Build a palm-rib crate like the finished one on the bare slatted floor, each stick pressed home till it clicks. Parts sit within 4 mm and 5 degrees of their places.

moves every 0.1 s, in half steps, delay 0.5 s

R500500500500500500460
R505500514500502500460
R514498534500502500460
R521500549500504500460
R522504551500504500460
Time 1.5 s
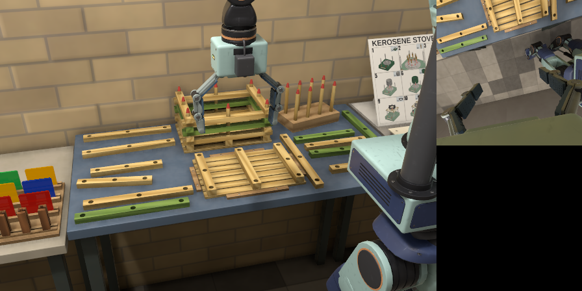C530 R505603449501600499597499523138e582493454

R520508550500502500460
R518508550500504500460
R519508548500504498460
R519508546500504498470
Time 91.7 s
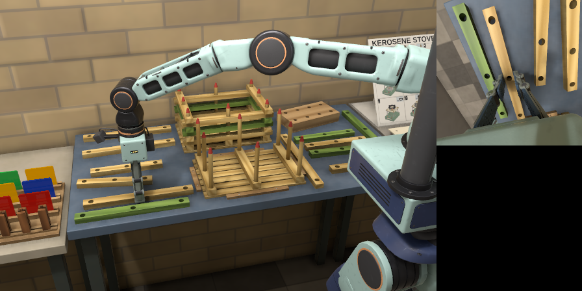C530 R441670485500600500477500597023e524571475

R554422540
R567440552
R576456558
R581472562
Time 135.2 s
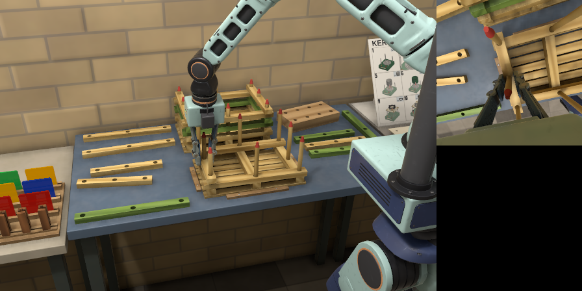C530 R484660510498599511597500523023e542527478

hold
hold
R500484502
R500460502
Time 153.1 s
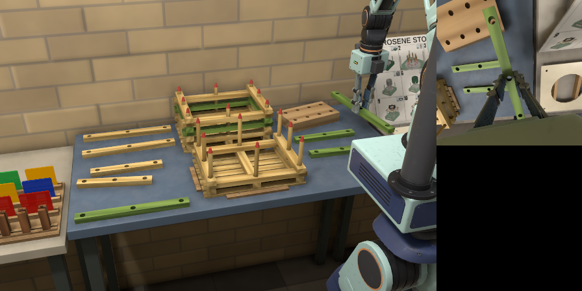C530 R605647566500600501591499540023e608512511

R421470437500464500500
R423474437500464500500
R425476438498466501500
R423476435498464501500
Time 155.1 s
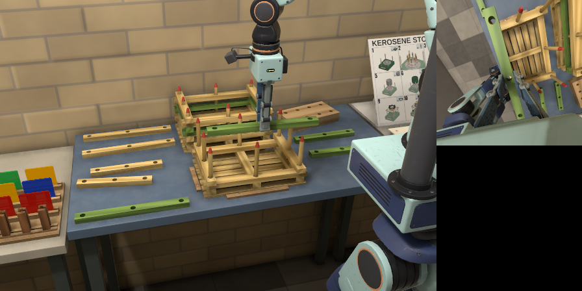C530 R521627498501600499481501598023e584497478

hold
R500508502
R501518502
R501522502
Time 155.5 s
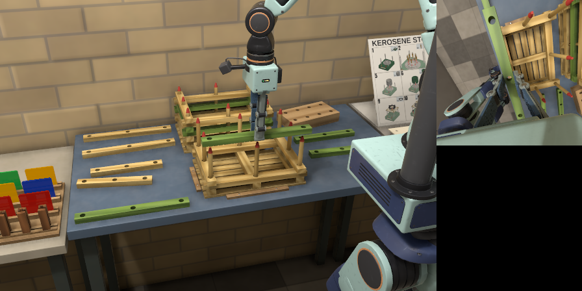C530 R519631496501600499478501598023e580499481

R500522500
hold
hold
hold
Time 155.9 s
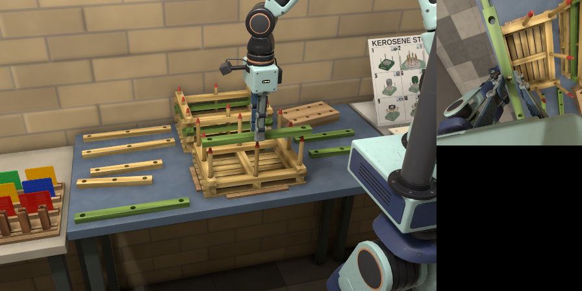C530 R520632496501600499478501598023e580500481

R500500500
hold
hold
R500512500
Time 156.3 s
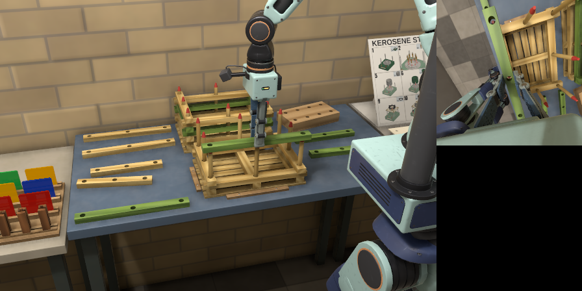C530 R520636497501600499478501598023e577501483

R500526500
R500540500
R500548502
R502552500501498502500
R502550500
R500544500500500500500
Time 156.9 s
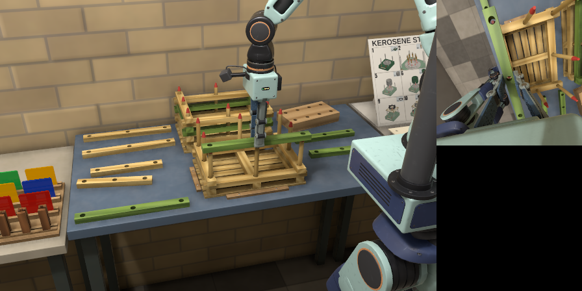C530 R520636497501600499478501598023e577502483

R500538502
R500528500
R500518500
R500508500
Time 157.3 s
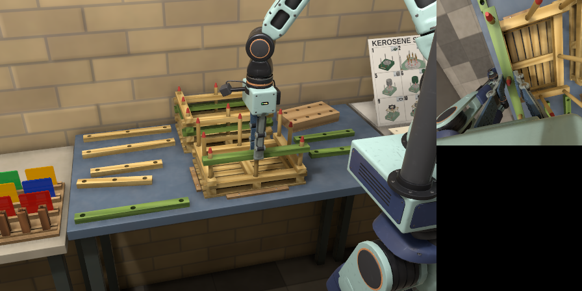C530 R520647497500600499478501598023e571506487

hold
hold
R500500500500500500514
hold
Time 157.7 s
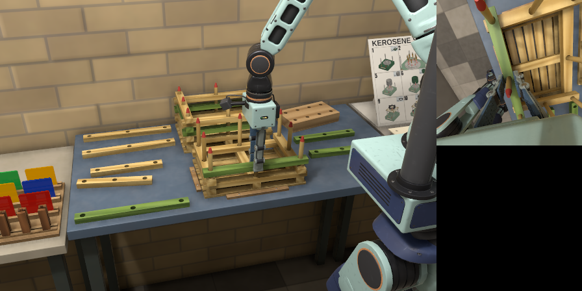C530 R520655497501600499478501598023e566511489

hold
hold
R500486500
R500462500
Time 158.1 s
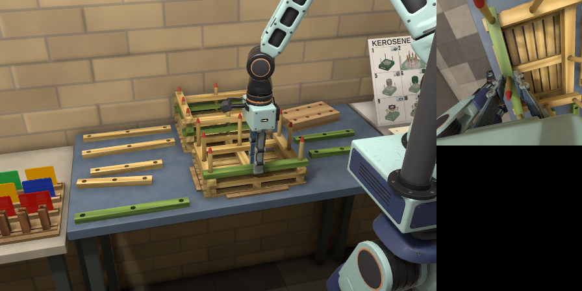C530 R520656497500600500478501598023e565511489

R495436497
R481416493
R458414487
R433426479
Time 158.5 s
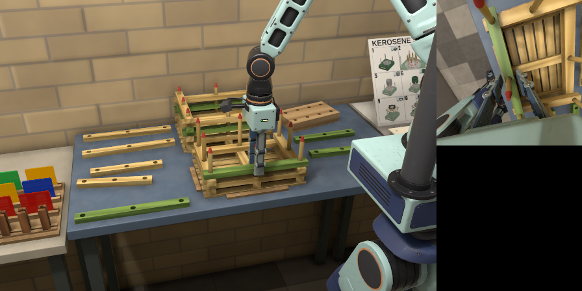C530 R520657497500600500478501598038e565511490

R414450472
R403470469
R399486466
R397496466
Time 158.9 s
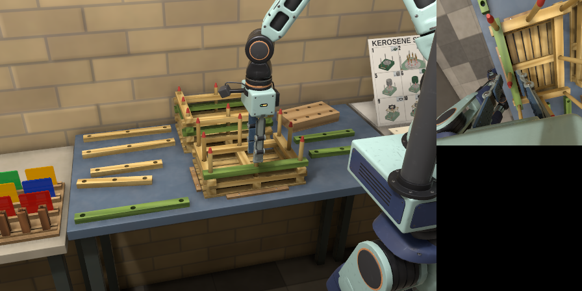C530 R518644496500600500478500598038e572505486

R399504466
R399510468500498502500
R399516468
R401520469
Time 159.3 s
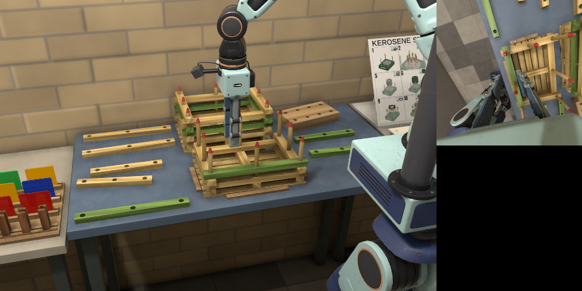C530 R503632492500600499478501598038e568506482

R401528469
R404538470
R412550474
R420562476
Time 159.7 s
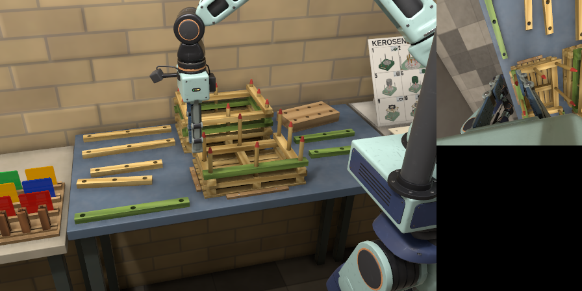C530 R480631484501600499477501597038e553517482

R433572479
R454576486
R471570493
R484556498
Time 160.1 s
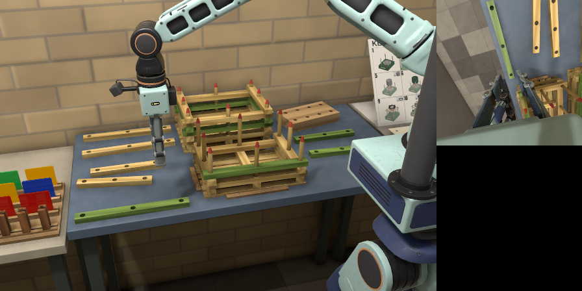C530 R456638477501600499477501597038e536534477

R494536500
R500516502
R500502502
hold
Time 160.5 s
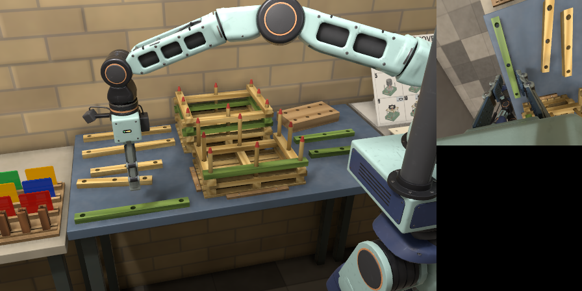C530 R442653472502600499476501597038e525557471

hold
hold
R500514500
R498528500
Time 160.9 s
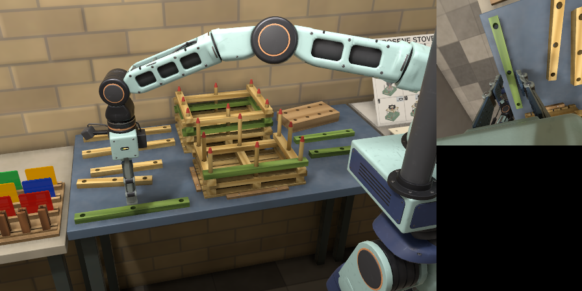C530 R440661472501600499476501597038e523565470

R498536500
R500534500
R500532498502500500500
R500528500
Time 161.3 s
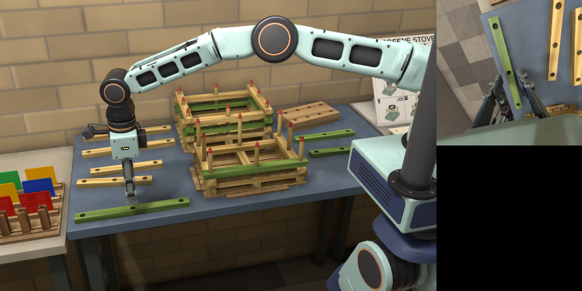C530 R440661472500600499476501597038e523564470

R500516500
hold
hold
hold
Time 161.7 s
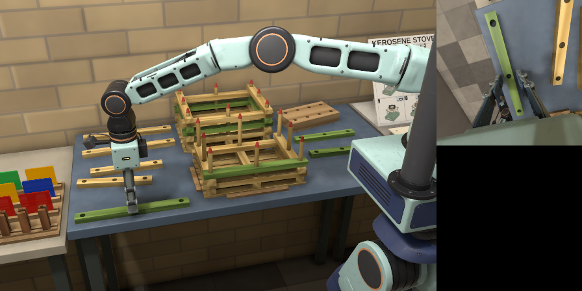C530 R440669472500600499476501597038e522569470

R500500500500500500462
hold
hold
hold
hold
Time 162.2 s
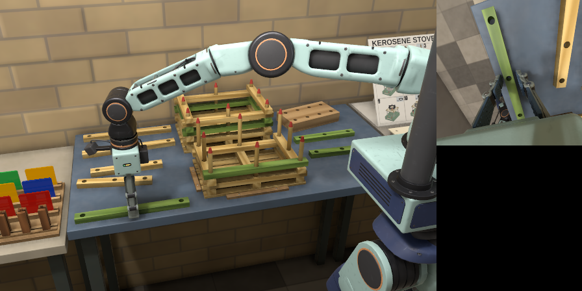C530 R440672472500600500476500597038e522572469

hold
hold
hold
R500476500
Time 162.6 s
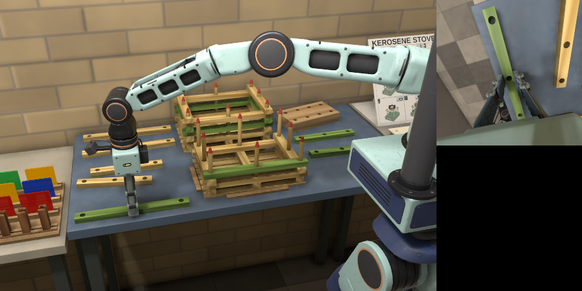C530 R440672472500600500476500597024e522571469

R500446500
R500416500
R503402503
R512396511
R520396519
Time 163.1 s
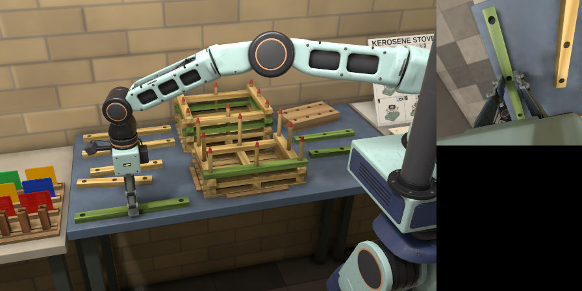C530 R440672472500600500476500597023e522571469

R535404532
R547416543
R558430556
R565444562
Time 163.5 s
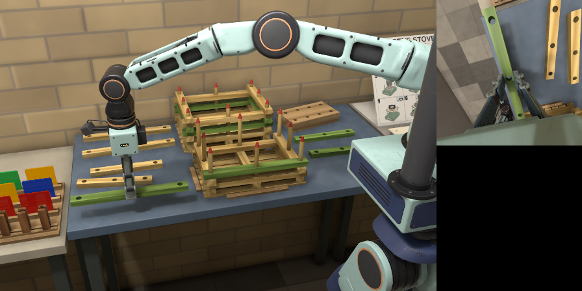C530 R440656472500600500476500597023e524560470

R572460568
R575472570
R577482573
R577488573
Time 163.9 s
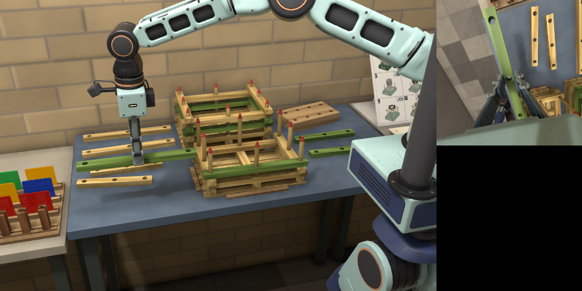C530 R447635478499600500477500597023e532541475

R577494573
R579498573
R579502573
R578502575
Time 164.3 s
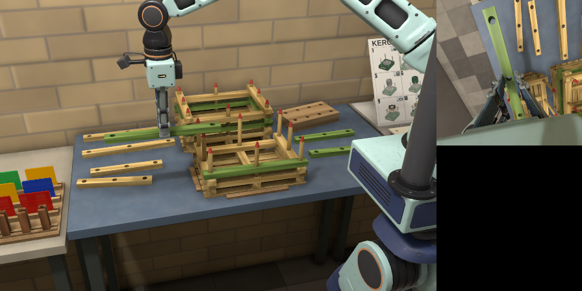C530 R462625493499600500477500597023e545525483

R578504575
R578508575500500498500
R577514571
R572518568500502498500
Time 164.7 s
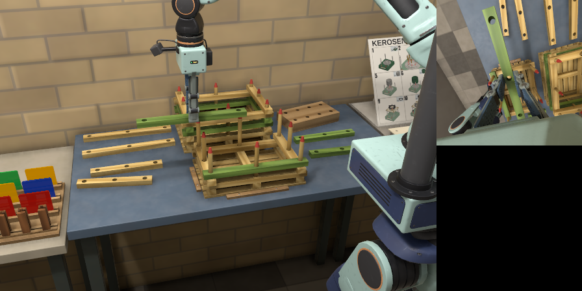C530 R480624509500600500477500597023e558517490

R555524551
R535530534
R515520514
R503506505
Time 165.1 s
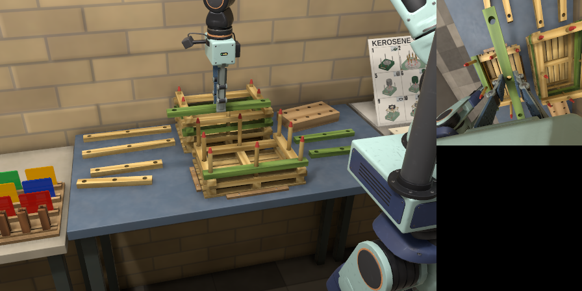C530 R497625526500600499477500597023e568513495

hold
hold
hold
R498508500
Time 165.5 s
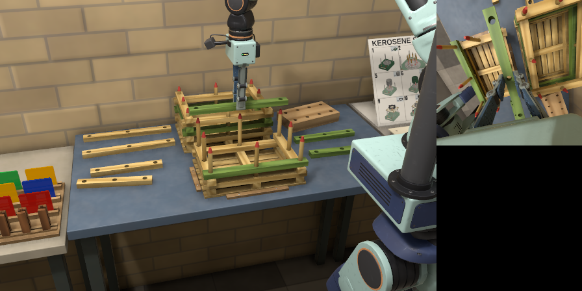C530 R509629536500600499478501597023e574513500

R496520499
R498528500
R500530500
R500534500
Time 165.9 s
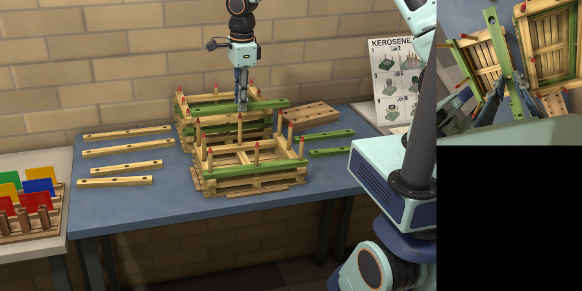C530 R510631537501600500478500597023e574513501

R500544500
R500552500
R500556500
R500556500
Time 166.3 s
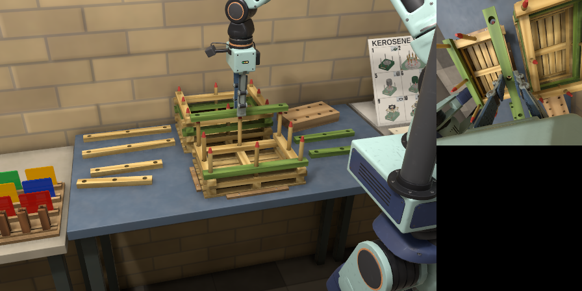C530 R509636537501600500478501597023e572515502

R502552500
R502538500
R500522500
R500510498
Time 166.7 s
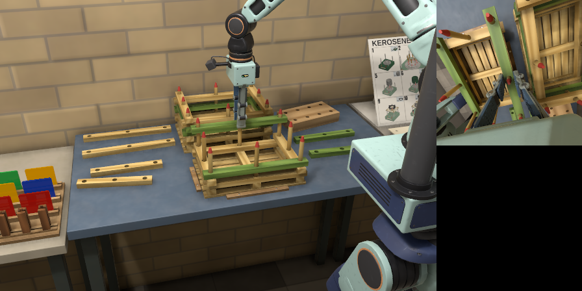C530 R510646537501600500478501598023e569519505

hold
R502502500498500500500
R500502500
hold
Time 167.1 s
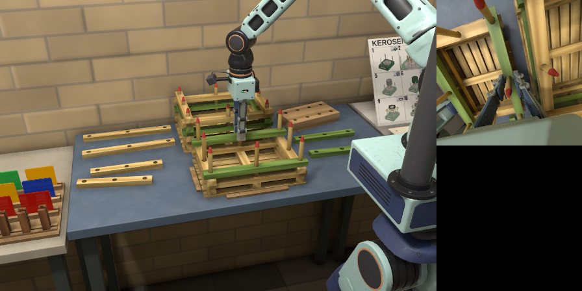C530 R510656538501600500478501597023e566525508

R500502500500500500514
hold
hold
hold
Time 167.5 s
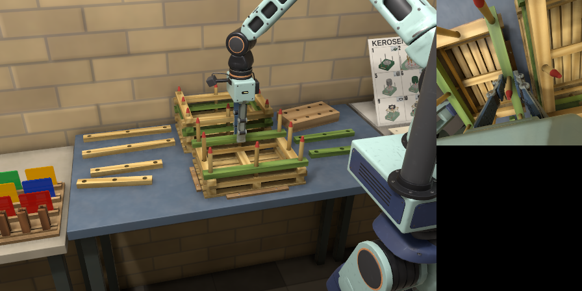C530 R510656537501600499478501597023e566526508

R500494500
R500474500
R500450500
R502422500
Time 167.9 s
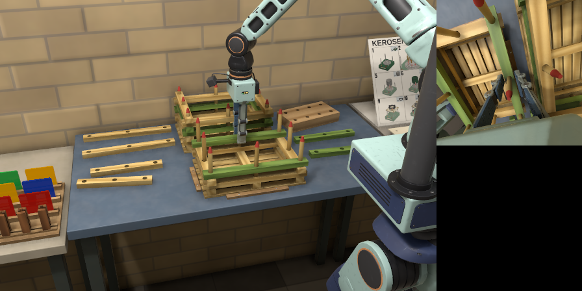C530 R510657537501600499478501597036e566526508

R506406501
R528408511
R554426524
R579452532
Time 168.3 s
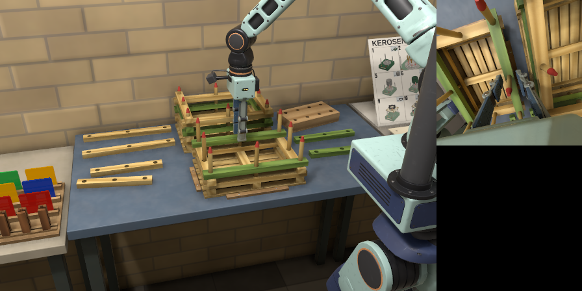C530 R510653537500600499478501597038e566524508

R592476537500498500500
R597494541
R600504544
R600512544500500498500
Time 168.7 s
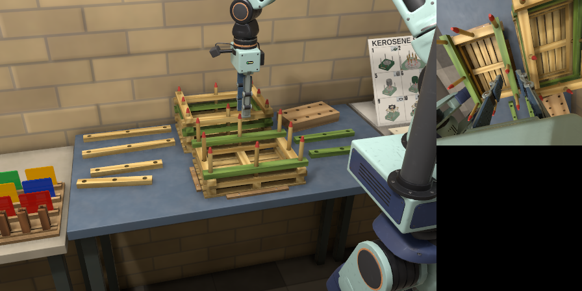C530 R514634539500600499478501597038e574514502

R597516541
R596522538500498498500
R594526538
R591536539
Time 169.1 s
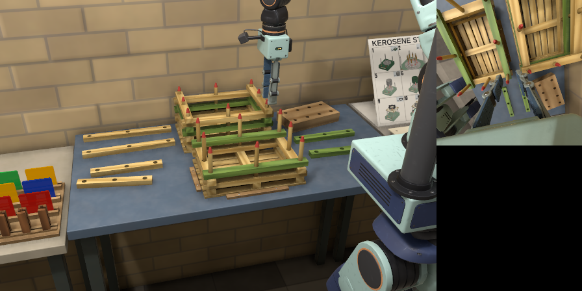C530 R534629547500600499477500597038e587508501

R587546538
R578560534
R569572528500498498500
R550576521
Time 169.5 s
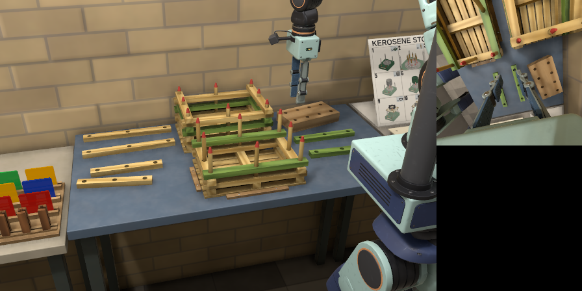C530 R553632555500600500476500597038e597507503

R532574514
R515560508
R508546502
R502522500
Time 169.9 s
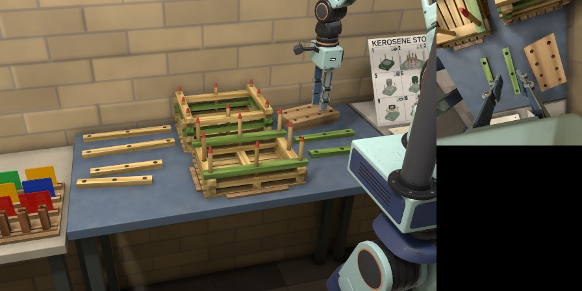C530 R574645564500600499476501597038e604511510

R500506500
hold
hold
hold
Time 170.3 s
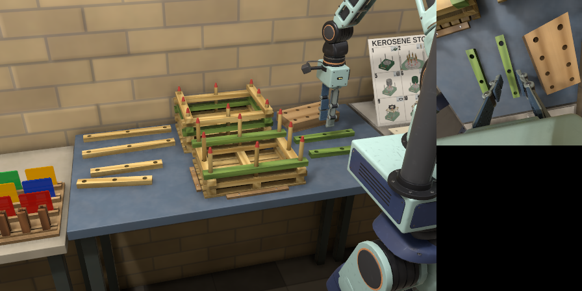C530 R581660566501600499475501597038e606520518

R498512500500500502500
R496526499
R498534500
R498536500
R500532500
